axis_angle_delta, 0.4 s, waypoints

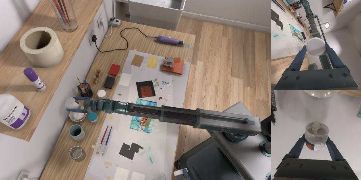R 815 -772 174, 78 -61 -17, 62 79 1, 66. L 486 -140 216, -26 -97 0, -25 7 97, 65. Camera 741 -158 1252, -25 -41 -88, -87 50 1

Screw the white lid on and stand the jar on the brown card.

right position: 0.3 -0.4 0.4; rotation: -0.70 -0.71 -0.01 1.0; gripper: 5.6
left position: 0.0 0.0 0.0; gripper: 5.6
